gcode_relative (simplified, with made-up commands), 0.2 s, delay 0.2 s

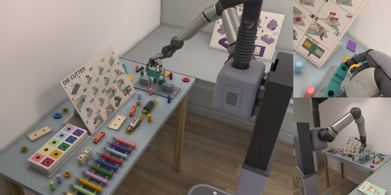R 520 -207 135, 0 34 -94, 100 -1 0, 45, tips 13 0 105, 13 78 106, 5 38 52, -9 36 46. Base. Camera -109 1080 1007, 37 -72 -59, -89 -46 0

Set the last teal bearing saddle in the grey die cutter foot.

G91 G1 X0.0 Y-0.3 Z-16.5 A0.0 B0.0 C0.0 S30.2
